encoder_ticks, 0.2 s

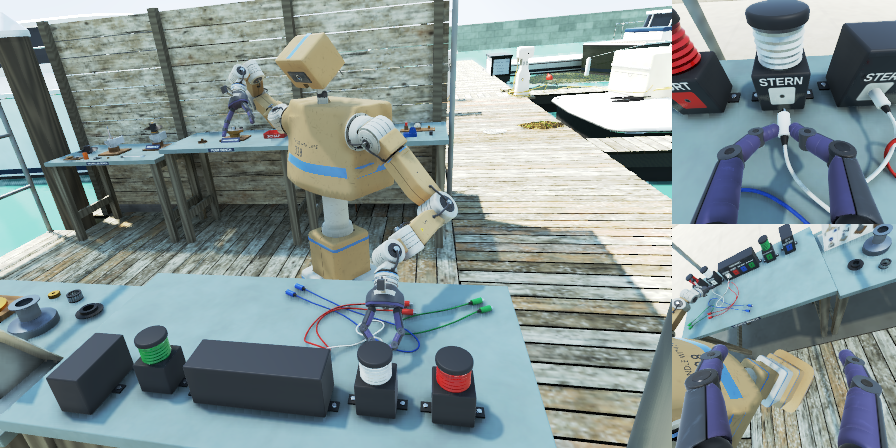R joints 56 103 15 142 -65 56 -116, 221 -281 1283, 42 54 -73, 46 -82 -34, 126, tips 0 -74 146, 0 74 147. L joints -19 40 22 99 -9 -45 146, 388 659 914, 64 52 -57, 64 -77 0, 8, tips 0 13 145, 0 -12 146. Torso joints 567. Base. Camera 879 1206 1562, -53 -74 -41, -78 61 -8
2686,3220,2224,3668,1309,2689,731,126,0,-74,146,0,74,147,1834,2505,2294,3173,1945,1540,3713,8,0,13,145,0,-12,146,567,0,0,2048

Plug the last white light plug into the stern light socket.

2686,3219,2223,3668,1309,2689,731,126,0,-74,146,0,74,147,1849,2504,2281,3155,1959,1540,3703,0,0,-20,124,0,34,109,567,0,0,2048
